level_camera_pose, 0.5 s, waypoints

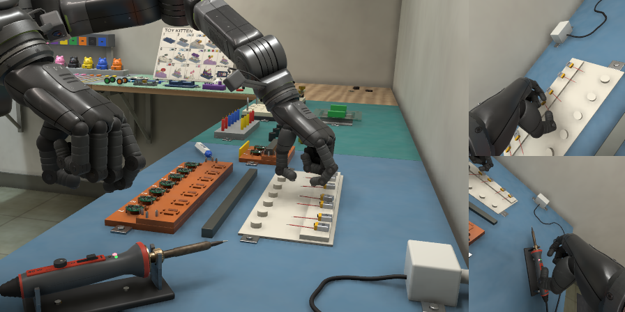R -145 174 510, 0 100 0, 97 0 -23, 15, tips 17 26 107, 18 68 108, 6 43 74, -10 40 66, -22 39 60. L 121 251 806, -1 100 0, -81 0 58, 14, tips 18 -27 107, 17 -67 108, 7 -44 74, -10 -41 66, -21 -39 60. Base. Camera 1066, 1 25 97, 100 -3 0
R464544377500600500597500477015t500500500i500500500m500500500r500500500l500500500 L530563452499600500419500558014t500500500i500500500m500500500r500500500l500500500 B500500500

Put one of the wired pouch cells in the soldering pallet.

Rt500501500l501500499 L541566452500600500407500537014
